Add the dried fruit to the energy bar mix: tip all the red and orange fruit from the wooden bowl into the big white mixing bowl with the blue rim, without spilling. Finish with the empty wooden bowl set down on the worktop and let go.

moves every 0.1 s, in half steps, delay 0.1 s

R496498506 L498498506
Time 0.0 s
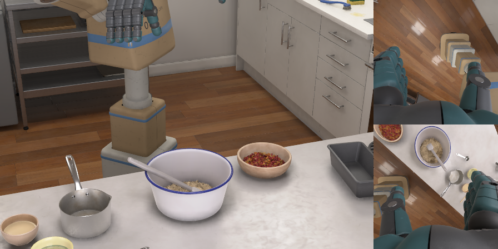C526 R460632685509596475456481412156t500404681i543593684m514593684r486593684l457593684e385606726 L541659900500600500455500411157t500597680i543407683m514407683r486407683l457407683e503592974

R500510508508510496500t500506500i500494500m500494500r500494500l500494500e498484510
R510530508518524490500t500511500i500489500m500489500r500489500l500489500e500486510
R522546512526534484500t500511500i500489500m500489500r500489500l500489500e504480508
R530554514532542482500t500510499i500489500m500489500r500489500l500489500 L498500506
R538560518538548480500t500509499i500489500m500489500r500489500l500489500
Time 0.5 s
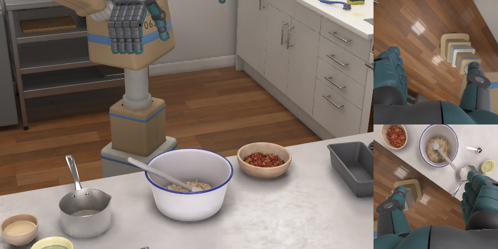C526 R465641687514599491435503424141t500415681i543581684m514581684r486581684l457581684e385602729 L541659900500600500455500411157t500597680i543407683m514407683r486407683l457407683e503591973

R550566522542554478500t500510499i500489500m500489500r500489500l500489500
R556570524544556478500t500510499i500490499m500490499r500490499l500490499
R558572526546556478500t500510499i500490499m500490499r500490499l500490499
R560574528546554478500t500511500i500489500m500489500r500489500l500489500
R560576530546554478500t500512500i500488500m500488500r500488500l500488500
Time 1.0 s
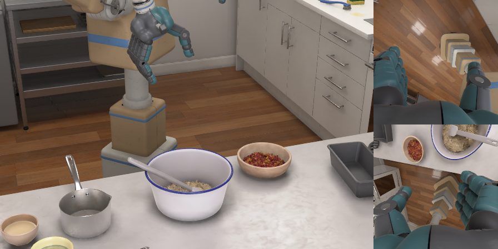C526 R481662693535591520411540476112t500428680i543565683m514565683r486565683l457565683e389601728 L541659900500600500455500411157t500597680i543407683m514407683r486407683l457407683e503591974

R556576532548554478500t500512500i500487500m500487500r500487500l500487500
R552574532548554478500t500512500i500488500m500488500r500488500l500488500
R546572530548552478500t500512500i500488500m500488500r500488500l500488500e482550482
R540570530548554478500t500512500i500488500m500488500r500488500l500488500
R532558530546550480500t500512500i500495500m500495500r500495500l500495500e482542492
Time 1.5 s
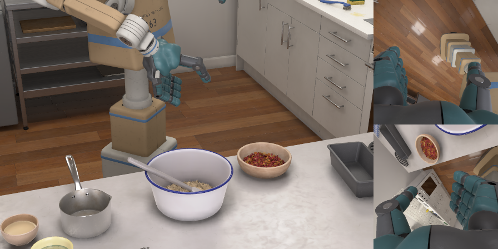C526 R496682700565569532425551542079t500443680i543548684m514548684r486548684l457548684e386614723 L541659900500600500455500411157t500597680i543407683m514407683r486407683l457407683e503592974

R524548528540546482500t500511500i500495500m500495500r500495500l500495500e490524496
R518544524536544484500t500504500e478534498
R516544526540548482500e466556498
R512542524544554482500t500502500i500499500m500499500r500499500l500499500e456576502
R508538524548556484500t500511498i500496499m500496499r500496499l500496499e450586506
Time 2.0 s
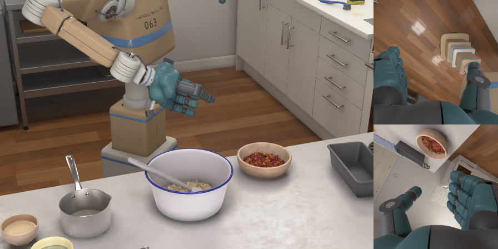C526 R503696706587545519463533587067t500451681i543543684m514543684r486543684l457543684e378626723 L541659900500600500455500411157t500597680i543407683m514407683r486407683l457407683e503591974

R508534526548556484500t500502500i500499500m500499500r500499500l500499500e450596514
R508530524550556486500t500504500i500498500m500498500r500498500l500498500
R508524522552554490500t500499500i500501500m500501500r500501500l500501500
R510520520554550492500
R512522516556548494500t500499500i500501500m500501500r500501500l500501500
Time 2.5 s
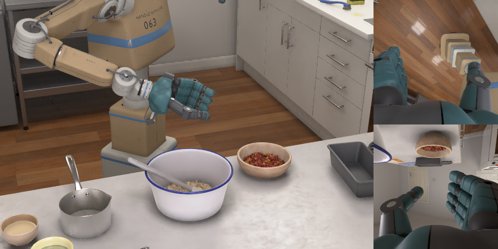C526 R506705709594533490515487598062t500455680i543542683m514542683r486542683l457542683e367656728 L541659900500600500455500411157t500597680i543407683m514407683r486407683l457407683e503591974

R516526510562548498500
R522528508566544500500
R526534504570538502500
R530540500572536506500
R532540496568532506500
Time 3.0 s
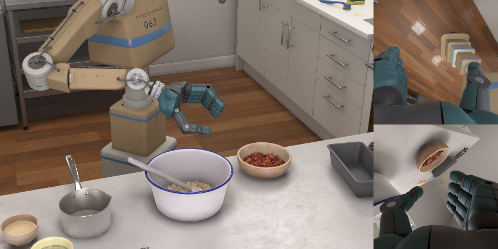C526 R513715710586546477550435557062t500454680i543542683m514542683r486542683l457542683e374685735 L541659900500600500455500411157t500597680i543407683m514407683r486407683l457407683e503591974

R530538496562528506500
R526534496558524508500
R522528496550520508500
R520524496546520506500
R516522496542518506500
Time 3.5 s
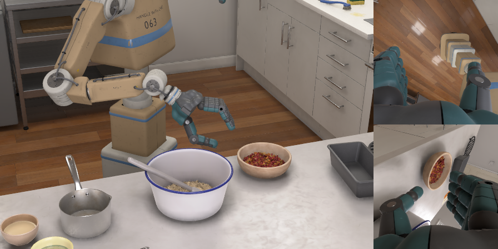C526 R520726709578561488562422505062t500454680i543542683m514542683r486542683l457542683e389697736 L541659900500600500455500411157t500597680i543407683m514407683r486407683l457407683e503591974

R510512496526512504500
hold
R498498500500500500500
R496496502
R498498502t500501500i500499500m500499500r500499500l500499500
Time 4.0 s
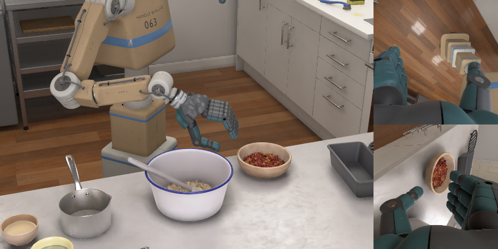C526 R522728708576564491564423492062t500454680i543542683m514542683r486542683l457542683e392698735 L541659900500600500455500411157t500597680i543407683m514407683r486407683l457407683e503592974

R512514496t500507500i500493500m500493500r500493500l500493500
R528536492t500512500i500488500m500488500r500488500l500488500
R536550490t500512500i500488500m500488500r500488500l500488500
R538554490t500501500i500499500m500499500r500499500l500499500
R534548492t500508498i500497499m500497499r500497499l500497499
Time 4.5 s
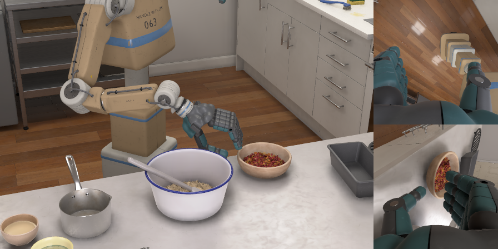C526 R530738706576564491564423493042t500464680i543532683m514532683r486532683l457532683e403708741 L541659900500600500455500411157t500597680i543407683m514407683r486407683l457407683e503591974

R528540496t500503500i500497500m500497500r500497500l500497500
R520530498t500505500
R512520500t500500501i500501501m500501501r500501501l500501501
R506512502t500508498i500498499m500498499r500498499l500498499
R502508500500500502500t500516495i500493498m500493498r500493498l500493498
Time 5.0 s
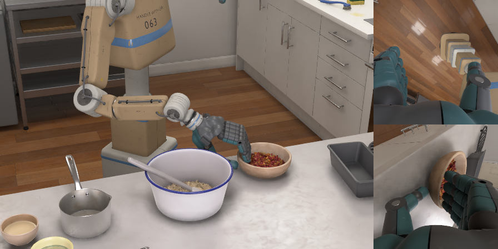C526 R535746705576564491563423493036t500469680i543530683m514530683r486530683l457530683e410712746 L541659900500600500455500411157t500597680i543407683m514407683r486407683l457407683e503592974

R500506498t500518495i500491498m500491498r500491498l500491498
Rt500512497i500493499m500493499r500493499l500493499
Rt500491503i500503501m500502501r500502501l500503501
Rt500488504i500504501m500503501r500503501l500504501
Rt500487504i500504501l500504501
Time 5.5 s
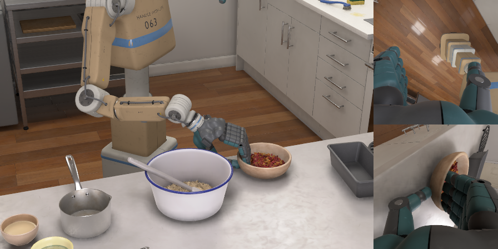C526 R536747705576565491564424493027t500474679i543527683m514527683r486527683l457527683e411713746 L541659900500600500455500411157t500597680i543407683m514407683r486407683l457407683e503592974

Rt500489503i500503501l500503501
Rt500500502i500497501m500496501r500496501l500497501
Rt500503501i500496500m500496500r500496500l500496500
Rt500504500i500495500m500495500r500495500l500495500
Rt500505500i500498500m500494500r500494500l500494500
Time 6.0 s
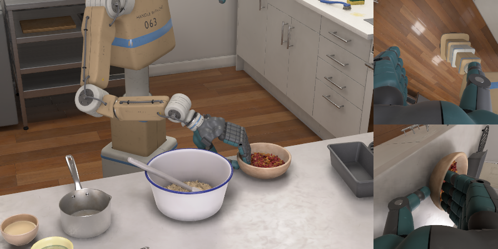C526 R536747705576565491564424493026t500474680i543525684m514525684r486525684l457525684e411712746 L541659900500600500455500411157t500597680i543407683m514407683r486407683l457407683e503592974

Rt500499500i500500499l500499500
Rt500499500i500501500m500494500r500494500
Rm500494499r500494499
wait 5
Rt500502499i500498499m500498499r500498499l500498499
Rt500511496i500494498m500494498r500494498l500494498
Rt500519493i500490497m500490497r500490497l500490497
Rt500522492i500489497m500489497r500489497l500489497
